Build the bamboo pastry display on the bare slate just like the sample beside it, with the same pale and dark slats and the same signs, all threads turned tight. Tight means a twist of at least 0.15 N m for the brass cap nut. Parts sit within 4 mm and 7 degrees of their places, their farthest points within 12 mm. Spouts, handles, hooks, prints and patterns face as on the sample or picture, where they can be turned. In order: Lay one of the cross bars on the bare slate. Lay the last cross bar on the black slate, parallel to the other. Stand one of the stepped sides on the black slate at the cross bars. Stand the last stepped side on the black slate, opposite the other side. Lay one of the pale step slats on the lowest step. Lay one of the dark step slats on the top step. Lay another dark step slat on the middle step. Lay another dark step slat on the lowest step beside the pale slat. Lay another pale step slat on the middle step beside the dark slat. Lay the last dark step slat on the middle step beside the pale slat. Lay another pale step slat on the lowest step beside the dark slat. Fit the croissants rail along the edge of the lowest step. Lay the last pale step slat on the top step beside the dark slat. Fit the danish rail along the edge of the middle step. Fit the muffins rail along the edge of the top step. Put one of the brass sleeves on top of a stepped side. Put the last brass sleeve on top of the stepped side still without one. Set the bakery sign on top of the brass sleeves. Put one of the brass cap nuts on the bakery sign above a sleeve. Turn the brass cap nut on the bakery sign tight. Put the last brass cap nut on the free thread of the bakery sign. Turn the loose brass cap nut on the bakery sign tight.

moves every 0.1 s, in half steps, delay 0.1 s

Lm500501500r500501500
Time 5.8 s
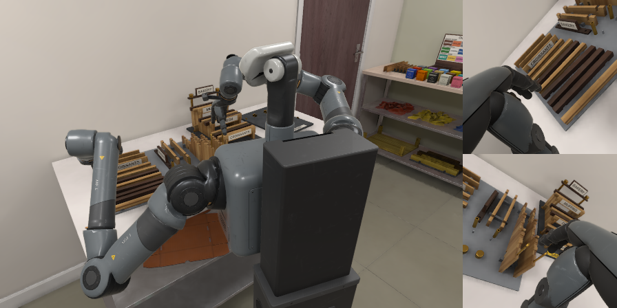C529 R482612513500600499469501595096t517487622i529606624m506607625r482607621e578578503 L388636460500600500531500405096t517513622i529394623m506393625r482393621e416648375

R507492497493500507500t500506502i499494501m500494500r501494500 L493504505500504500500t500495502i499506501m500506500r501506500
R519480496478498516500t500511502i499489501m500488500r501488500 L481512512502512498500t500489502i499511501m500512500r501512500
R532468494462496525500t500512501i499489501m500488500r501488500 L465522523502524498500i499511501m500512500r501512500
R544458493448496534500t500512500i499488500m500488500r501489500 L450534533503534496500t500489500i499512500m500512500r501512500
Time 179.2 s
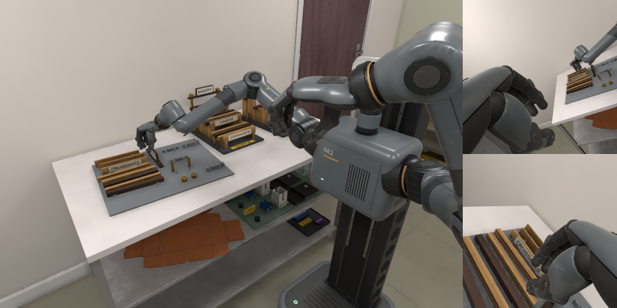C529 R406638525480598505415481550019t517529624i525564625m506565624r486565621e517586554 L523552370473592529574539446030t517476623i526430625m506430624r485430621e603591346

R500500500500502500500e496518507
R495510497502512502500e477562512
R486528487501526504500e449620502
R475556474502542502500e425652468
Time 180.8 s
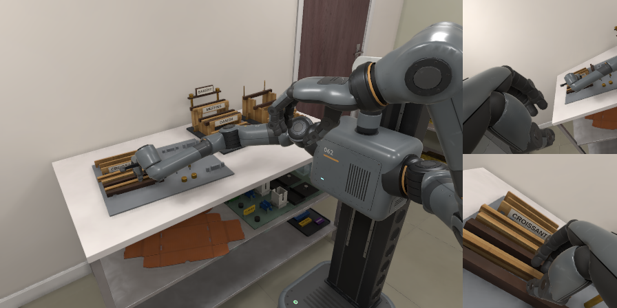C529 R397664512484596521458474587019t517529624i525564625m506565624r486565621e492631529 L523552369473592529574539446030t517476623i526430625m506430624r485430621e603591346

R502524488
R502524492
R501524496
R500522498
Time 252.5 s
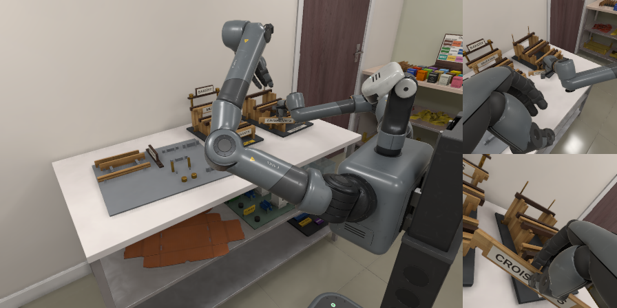C529 R554644609492593535494464593002t517536623i524555625m506555624r487554621e648604546 L525567504553585497511490401030t517476623i526430625m506430624r485430621e489585414

R549502571496466499500
R560502588496458499500
R566500595496454499500
R563502592496456499500
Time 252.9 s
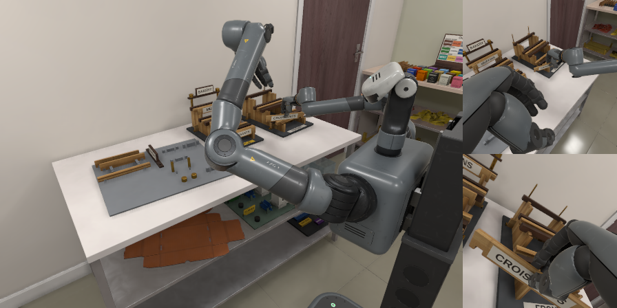C529 R565645625485594529471468590002t517536623i524555625m506555624r487554621e657603543 L525567504553585497511490401030t517476623i526430625m506430624r485430621e489585414

R556506583498462500500
R550508576500466500500
R545514568500472500500
R544522564500474498500
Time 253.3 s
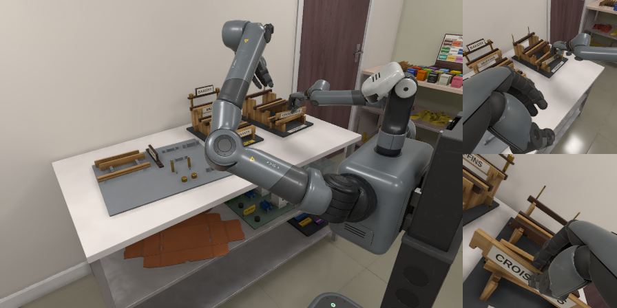C529 R575647640478595522449470580002t517536623i524555625m506555624r487554621e658602543 L525568504553585497511490401030t517476623i526430625m506430624r485430621e489585414

R530530545500480498500
R516532524500488498500
R506522509
Re493496503
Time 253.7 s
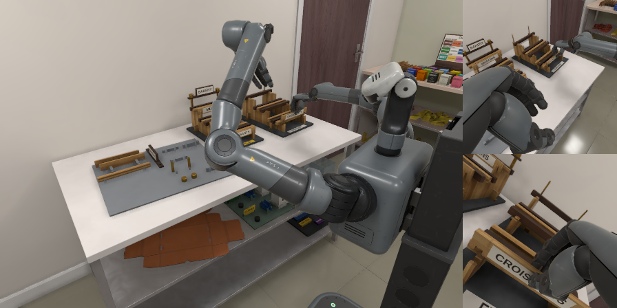C529 R581653650476595518437470571002t517536623i524555625m506555624r487554621e651607546 L525568504553585497511490401030t517476623i526430625m506430624r485430621e489585414

R500498498500500500500
hold
hold
R504510503496498497500
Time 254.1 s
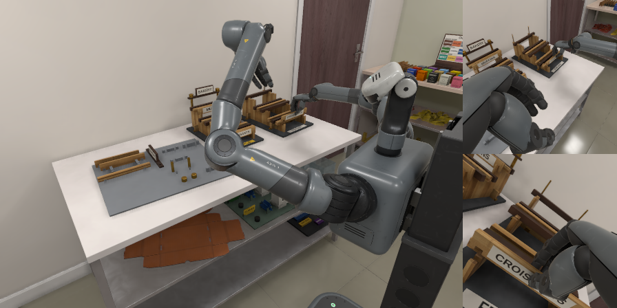C529 R581653650475595518437470571002t517536623i524555625m506555624r487554621e650606546 L525567504553585497511490401030t517476623i526430625m506430624r485430621e489585414

R505518505495498495500
R502522502495498497500
R500522500
R500522500
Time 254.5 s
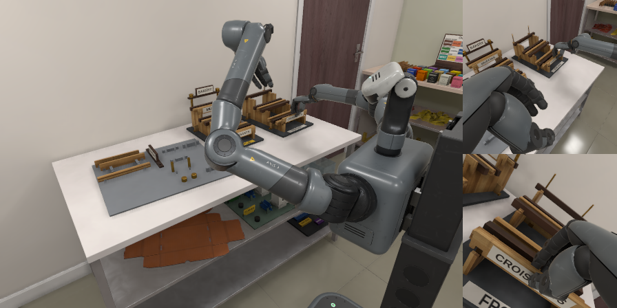C529 R582657650477596515435474571002t517536623i524555625m506555624r487554621e648608547 L525568504553585497511490401030t517476623i526430625m506430624r485430621e489585414

R500520500
hold
R502506500
hold
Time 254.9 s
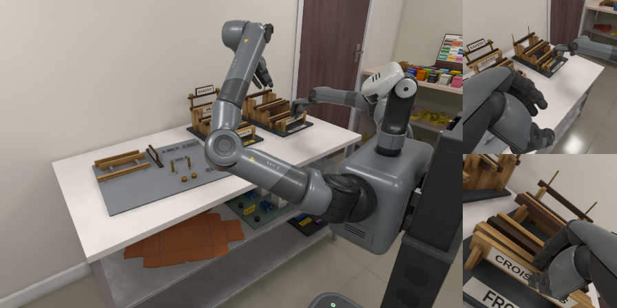C529 R581659650477596515435474571002t517536623i524555625m506555624r487554621e647609547 L525567504553585497511490401030t517476623i526430625m506430624r485430621e489585413

hold
R502496500
R502486500
R500476500t504525490i499484493m500494497
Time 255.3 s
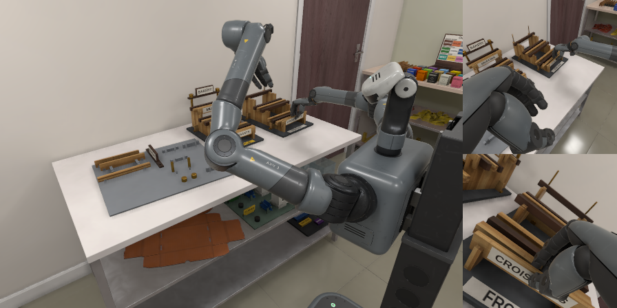C529 R581659650477596515435474571002t517536623i524555625m506555624r487554621e647609547 L525568504553585497511490401030t517476623i526430625m506430624r485430621e489585413

R500472498
R500474498
R498478500
R498486500
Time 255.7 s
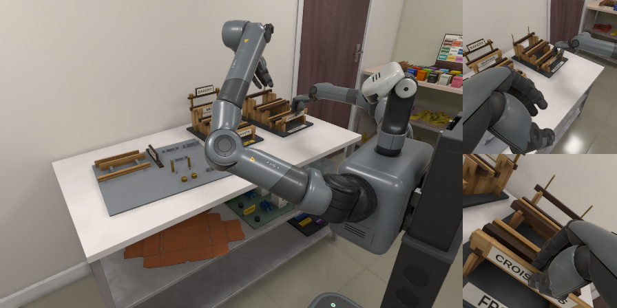C529 R582654650477596515435474571002t518536624i524555625m506554624r487554621e648608547 L525567504553585497511490401030t517476623i526430625m506430624r485430621e489585414

hold
hold
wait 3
R498500500
hold
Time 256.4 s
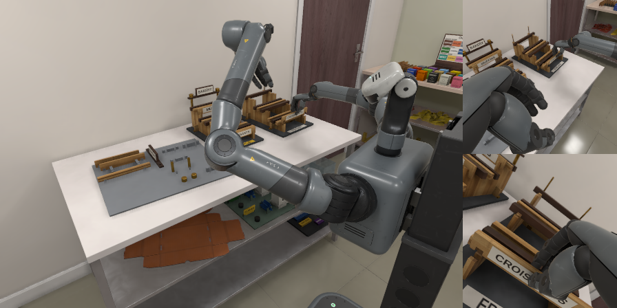C529 R581653650477596515435474571002t518536624i524555625m506554624r487554621e648607547 L525568504553585497511490401030t517476623i526430625m506430624r485430621e489585414

hold
hold
R502508502496498501500
R503518505490496500500
R502524502
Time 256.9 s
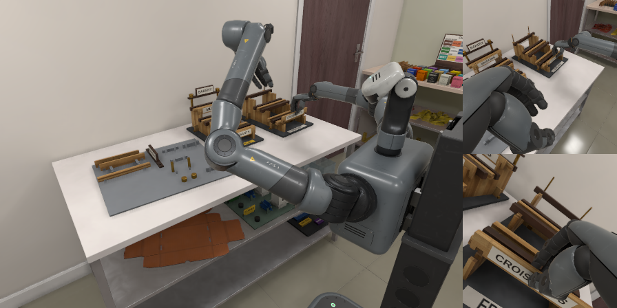C529 R581653650477596513435474571002t518536624i524555625m506554624r487554621e646608547 L525567504553585497511490401030t517476623i526430625m506430624r485430621e489585414

R500524500
R500524500
R500520500
hold
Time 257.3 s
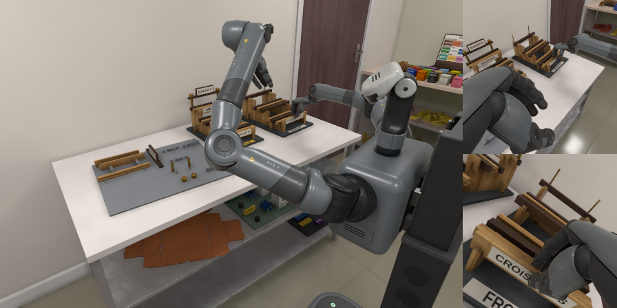C529 R581659651477597510434477571002t518536624i524555625m506554624r487554621e643611548 L525568504553585497511490401030t517476623i526430625m506430624r485430621e489585414

R500504500
R500500498498500500500
hold
hold
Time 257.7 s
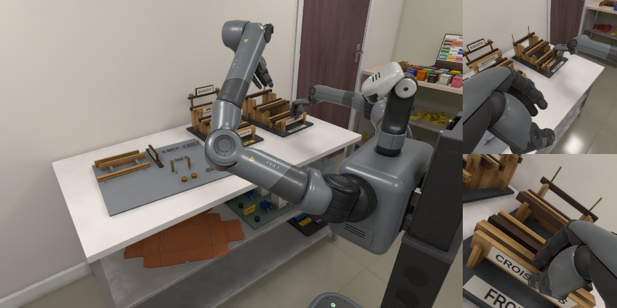C529 R581660651477597509434477571002t518536624i524555625m506554624r487554621e643611548 L525567504553585497511490401030t517476623i526430625m506430624r485430621e489585414

Rt502519493i499488495m500496498r500498499
Rt500507498i500496498m500499499r500499500
Rt500499500i500501500m500501500r500501500
Rt500499500i500501500m500501500r500502500
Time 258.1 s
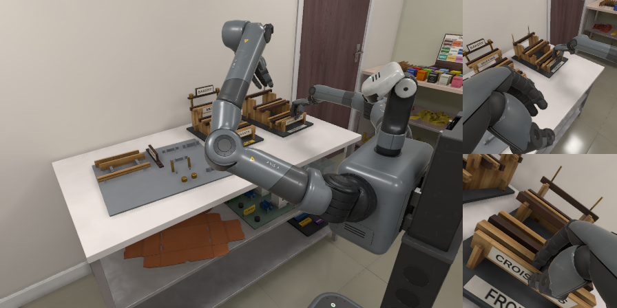C529 R581660651477597509434478571003t517536624i524555625m506555624r487554621e643611548 L525568504553585497511490401030t517476623i526430625m506430624r485430621e489585414

Rt500498500i500502500m500502500r500502500
Rt500498500i500502500m500503500r500503500
Ri500502500
hold
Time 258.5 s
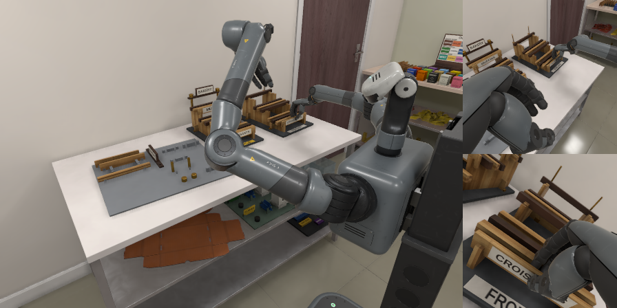C529 R581660650477597509434478571008t517533624i524558625m506557624r487556621e643611548 L525567504553585497511490401030t517476623i526430625m506430624r485430621e489585414

R500498500m500503501
R502488500
R500476498t500498500i500503500m500505501r500503500
R490460490502504500500t500496500i500505500m500506500r499507500
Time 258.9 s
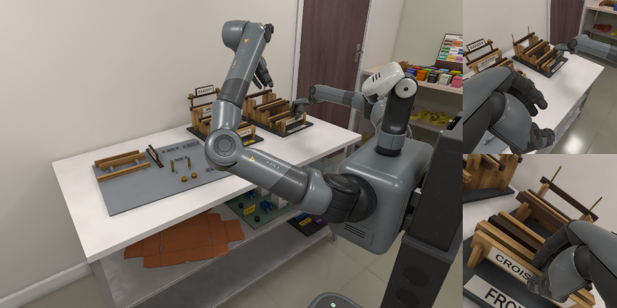C529 R581659650477597509434478571010t517532624i525559625m506559624r486558621e643611548 L525568504553585497511490401030t517476623i526430625m506430624r485430621e489585414

R478450479502508500500t500497500m500504500e529464490
R455448458502516500500e536448485
R435454438500524500500e536452483
R422464423500528502500
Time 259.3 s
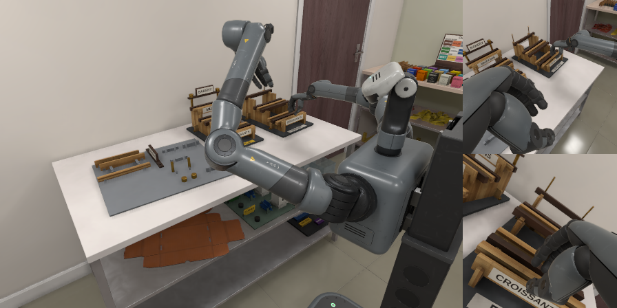C529 R577650646478597512439477576018t517529624i525564625m506564625r486564621e649604546 L525567504553585497511490401030t517476623i526430625m506430624r485430621e489585414

R416470420502530502500
R414478419502532500500
R411480416502534500500
R409480414502534500500
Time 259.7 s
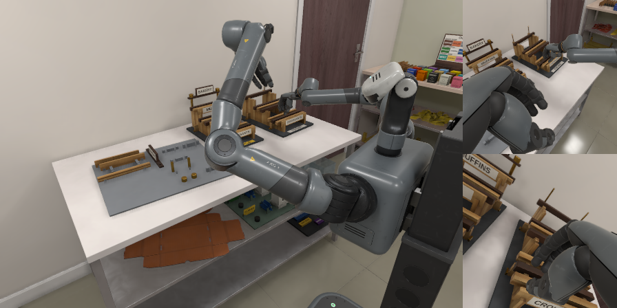C529 R563644632481597517455476586018t517529624i525564625m506564625r486565621e652599544 L525567504553585497511490401030t517476623i526430625m506430624r485430621e489585414

R409480416500534500500e436496513
R414480421500532500500e426492511
R427484430500530498500
R444490446500524498500
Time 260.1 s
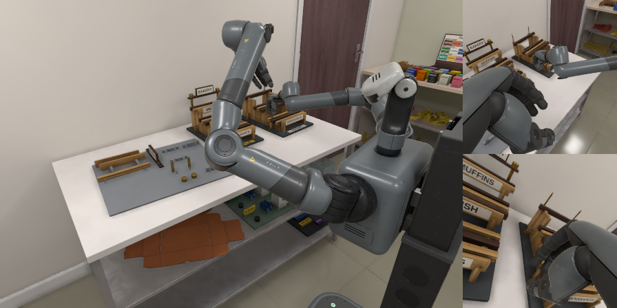C529 R542639612488597523480475595018t517529624i525564625m506564625r486565621e639599547 L525568504553585497511490401030t517476623i526430625m506430624r485430621e489585414

R463492464500516500500
R479496481500508500500
hold
hold
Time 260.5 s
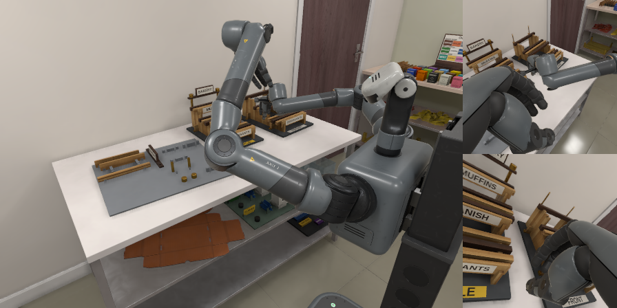C529 R533638604492596525492474596018t517529624i525564625m506564625r486565621e629599548 L525568504553585497511490401030t517476623i526430625m506430624r485430621e489585414

R502500500
hold
B504500499
B513500498
